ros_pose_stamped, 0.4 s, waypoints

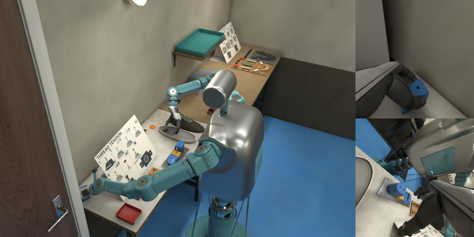R 433 -169 155, 23 39 -89, -87 50 0, 88, tips 15 -5 125, 22 98 125, 4 98 126. L 702 411 28, 56 -46 -69, -50 -85 17, 43, tips 15 -18 124, 21 -75 125, 4 -77 125. Base. Camera -251 1302 1405, 32 -74 -59, -91 -41 2
right_pose: {position: {x: 0.4334, y: -0.1691, z: 0.1548}, orientation: {x: -0.486, y: 0.842, z: 0.116, w: 0.205}}
right_gripper: {position: 0.0880}
right_thumb: {thumb_x: 0.0149, thumb_y: -0.0050, thumb_z: 0.1246}
right_index: {index_x: 0.0215, index_y: 0.0977, index_z: 0.1254}
right_middle: {middle_x: 0.0042, middle_y: 0.0984, middle_z: 0.1255}
left_pose: {position: {x: 0.7023, y: 0.4114, z: 0.0278}, orientation: {x: 0.895, y: -0.207, z: 0.354, w: 0.176}}
left_gripper: {position: 0.0432}
left_thumb: {thumb_x: 0.0152, thumb_y: -0.0179, thumb_z: 0.1241}
left_index: {index_x: 0.0208, index_y: -0.0748, index_z: 0.1251}
left_middle: {middle_x: 0.0043, middle_y: -0.0775, middle_z: 0.1251}
base: {forward: 0.0000, left: 0.0000, turn_left: 0.000}

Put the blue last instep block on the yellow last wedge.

right_pose: {position: {x: 0.4335, y: -0.1691, z: 0.1548}, orientation: {x: -0.486, y: 0.842, z: 0.116, w: 0.205}}
right_gripper: {position: 0.0885}
right_thumb: {thumb_x: 0.0151, thumb_y: -0.0053, thumb_z: 0.1245}
right_index: {index_x: 0.0215, index_y: 0.0979, index_z: 0.1254}
right_middle: {middle_x: 0.0043, middle_y: 0.0986, middle_z: 0.1255}
left_pose: {position: {x: 0.7010, y: 0.4147, z: 0.0342}, orientation: {x: 0.898, y: -0.193, z: 0.346, w: 0.192}}
left_gripper: {position: 0.0285}
left_thumb: {thumb_x: 0.0172, thumb_y: -0.0429, thumb_z: 0.1183}
left_index: {index_x: 0.0209, index_y: -0.0568, index_z: 0.1210}
left_middle: {middle_x: 0.0043, middle_y: -0.0665, middle_z: 0.1224}
